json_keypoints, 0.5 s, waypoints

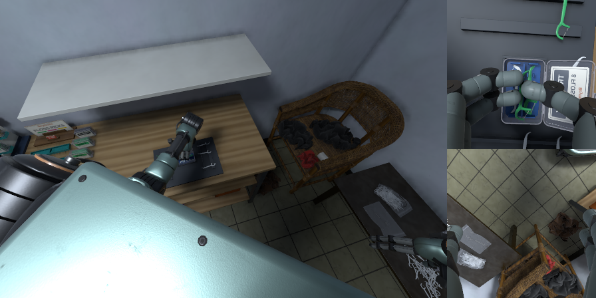R 348 -478 192, 0 0 -100, 0 100 0, 126, tips 0 -75 146, 12 74 147, -12 74 147. L 423 396 70, -26 30 -92, 76 65 0, 0, tips 0 8 130, 12 -7 130, -12 -7 131. Base. Head 24 58. Camera 118 25 818, 48 22 -85, 41 -91 0
{"right": {"points": [348.8, -478.3, 312.1, 348.3, -551.0, 191.9, 348.2, -404.9, 192.3], "thumb": [0.0, -74.9, 145.6], "index": [11.5, 73.6, 146.7], "middle": [-11.5, 73.6, 146.7]}, "left": {"points": [454.0, 360.5, 180.5, 430.8, 403.0, 70.3, 415.6, 390.0, 70.3], "thumb": [0.0, 8.4, 129.6], "index": [11.5, -6.7, 130.4], "middle": [-11.5, -7.2, 131.2]}, "base": [0.0, 0.0, 0.000], "head": [0.419, 1.012]}

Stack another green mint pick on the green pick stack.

{"right": {"points": [347.6, -476.7, 313.2, 347.2, -549.6, 193.1, 347.1, -403.5, 193.3]}, "left": {"points": [455.3, 358.7, 178.9, 431.5, 401.9, 69.0, 416.3, 388.9, 69.0], "thumb": [0.0, 4.9, 127.6], "index": [11.5, -4.8, 129.4], "middle": [-11.5, -4.2, 129.1]}, "base": [-0.1, 0.1, 0.000]}
